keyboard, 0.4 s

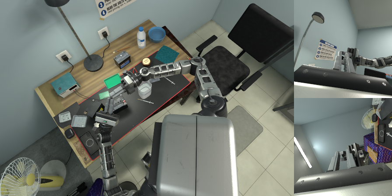R -177 696 267, -80 0 -60, 0 100 0, 20. L -184 694 238, 22 -53 82, 97 0 -26, 9. Base. Camera 1019, 0 94 34, 100 0 0

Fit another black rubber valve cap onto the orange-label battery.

R> d2 w6 L> a2 f1 s5 x2
